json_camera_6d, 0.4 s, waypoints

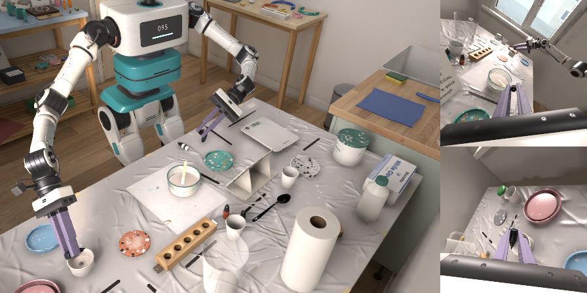R -391 279 942, 38 92 -10, -76 37 53, 20. L -67 -55 1302, -64 70 -32, -70 -70 -15, 15. Base. Camera 903, 8 -80 -60
{"right": {"position": [-0.391, 0.279, 0.942], "rotation": [-0.526, 0.120, -0.842, -0.763, 0.371, 0.529], "gripper": 0.020}, "left": {"position": [-0.067, -0.055, 1.302], "rotation": [0.327, -0.128, -0.936, -0.699, -0.700, -0.148], "gripper": 0.015}, "base": [0.000, 0.000, 0.000]}

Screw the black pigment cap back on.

{"right": {"position": [-0.354, 0.239, 0.995], "rotation": [-0.657, 0.295, -0.694, -0.642, 0.262, 0.720], "gripper": 0.018}, "left": {"position": [-0.067, -0.055, 1.302], "rotation": [0.328, -0.133, -0.935, -0.701, -0.698, -0.147], "gripper": 0.013}, "base": [0.000, 0.000, 0.000]}
